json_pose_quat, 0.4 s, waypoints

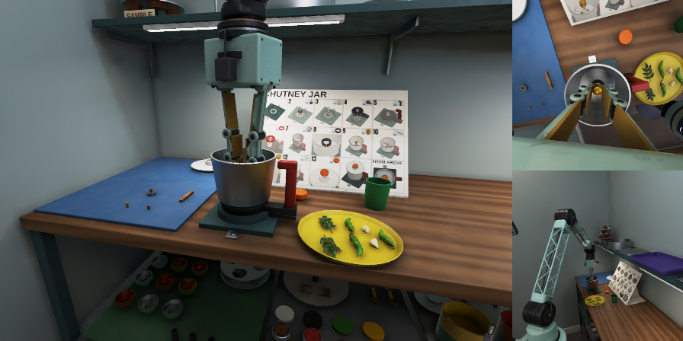R 727 -213 109, 0 0 -100, -100 -4 0, 25. Camera 416 180 266, 55 -78 -30, -81 -58 1
{"arm": {"position": [0.727, -0.213, 0.109], "rotation": [0.000, -0.722, 0.692, -0.001], "gripper": 0.025}}

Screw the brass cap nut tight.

{"arm": {"rotation": [0.000, -0.453, 0.891, 0.000], "gripper": 0.016}}
